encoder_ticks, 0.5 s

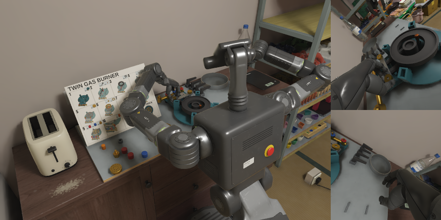R joints 149 90 -117 125 75 -84 48, 422 -410 168, 0 0 -100, 97 -25 0, 33, tips 15 23 124, 24 71 126, 7 71 125, -10 40 66, -21 40 59. L joints 94 9 -75 60 102 -71 -43, 577 -65 80, 0 1 -100, 1 100 1, 12, tips 28 -35 123, 24 -67 125, 5 -56 122, -10 -42 57, -22 -41 51. Torso joints 186. Base. Camera -426 557 847, 71 -40 -59, -53 -85 -5
3746,3077,711,3467,2898,1094,2590,33,15,23,124,24,71,126,7,71,125,-10,40,66,-21,40,59,3115,2150,1192,2736,3213,1236,1563,12,28,-35,123,24,-67,125,5,-56,122,-10,-42,57,-22,-41,51,186,0,0,2048

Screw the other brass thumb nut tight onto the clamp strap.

3749,3080,713,3472,2899,1090,2592,33,14,23,124,24,71,126,7,71,125,-10,41,65,-22,40,58,3118,2071,1231,2576,3275,1091,1290,0,11,-68,106,22,-47,118,6,-53,120,-10,-43,56,-21,-42,51,186,0,0,2048
